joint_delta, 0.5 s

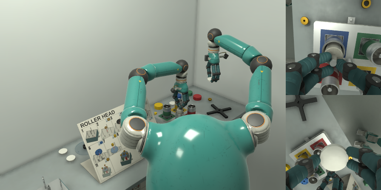R joints 122 51 -84 62 -67 105 27, 547 -183 330, -2 -1 -100, -98 -19 3, 40, tips 0 -29 145, 12 28 146, -12 28 146. L joints 118 27 -94 62 -64 84 98, 533 -13 172, -3 0 -100, 74 67 -2, 3, tips 0 11 145, 12 -11 147, -12 -6 145. Torso joints 472. Base. Camera -874 191 979, 89 0 -46, -1 -100 -4

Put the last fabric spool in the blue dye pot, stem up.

R500500500500500500500485t500510497i500492498m500491498 L476495490512485470507497t500496498i500507497m500499500 B500500500
